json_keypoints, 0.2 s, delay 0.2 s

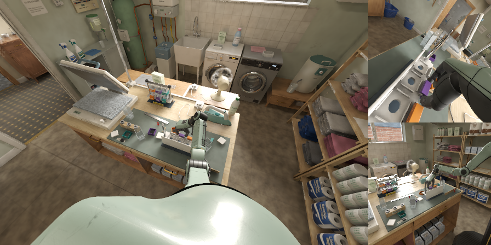R 569 354 104, 2 0 -100, -18 98 0, 26, tips 21 25 149, 21 86 150, 8 54 76, -14 52 68. Base. Camera 95 41 944, 54 33 -78, 53 -85 0
{"arm": {"points": [566.5, 354.1, 224.0, 572.7, 331.5, 104.0, 564.5, 376.9, 103.9], "thumb": [20.7, 24.9, 148.7], "index": [20.6, 86.4, 149.6], "middle": [8.1, 53.7, 75.9], "ring": [-13.7, 52.2, 67.7]}, "base": [0.0, 0.0, 0.000]}

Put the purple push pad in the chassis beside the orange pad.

{"arm": {"points": [578.6, 355.4, 226.5, 585.6, 329.5, 106.6, 576.1, 381.8, 106.5], "thumb": [19.7, 20.6, 148.7], "index": [19.6, 92.1, 149.6], "middle": [8.1, 53.2, 84.8], "ring": [-13.7, 50.5, 75.5]}, "base": [-0.1, 0.0, 0.000]}
